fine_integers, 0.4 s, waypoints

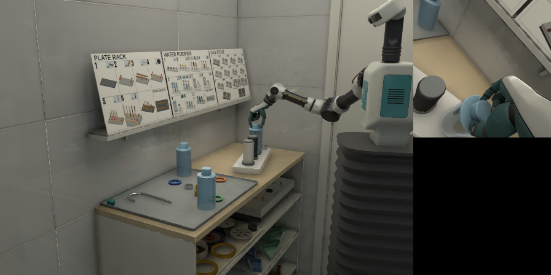R 514 -564 200, -1 -1 -100, 100 -5 -1, 23, tips 18 22 124, 15 76 125, 7 44 65, -10 42 57, -22 41 52. Base. Camera 377 1602 654, 18 -95 -24, -98 -19 0
51403,-56394,20024,-22701,-21696,160,2321,1785,2213,12416,1533,7637,12537,662,4430,6472,-1004,4242,5709,-2174,4090,5209,0,0,0

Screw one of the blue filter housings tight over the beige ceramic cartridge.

51564,-56494,20046,-18437,-25448,-44,401,1624,4018,12021,1730,5864,12145,660,4360,6984,-1003,4034,6146,-2024,3888,5567,-10,-3,-7
